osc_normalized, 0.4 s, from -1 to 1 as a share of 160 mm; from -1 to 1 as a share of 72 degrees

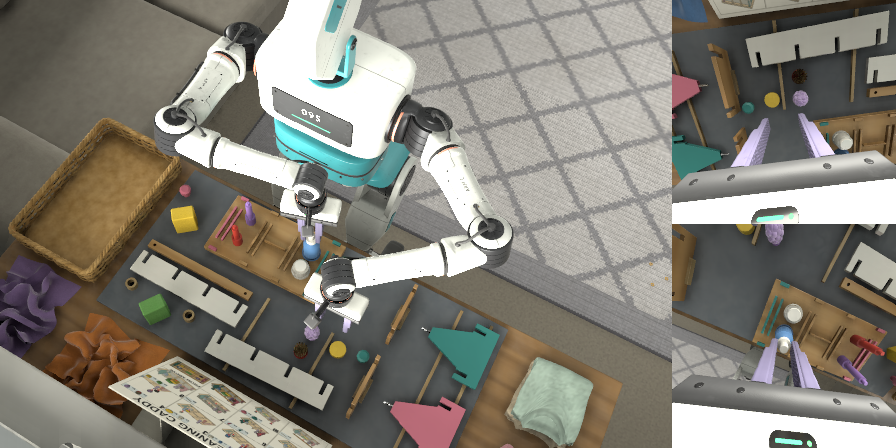R 305 90 132, 0 0 -100, 29 -96 0, 24. L 461 240 128, 0 0 -100, 4 -100 0, 53. Base. Camera 904 443 1583, -40 -20 -89, -49 87 3

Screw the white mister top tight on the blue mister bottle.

[0.000, 0.000, 0.000, -0.001, -0.001, 0.005, 1.00, 0.000, 0.000, 0.000, 0.000, 0.000, 0.000, 0.17, 0.000, 0.000, 0.000]
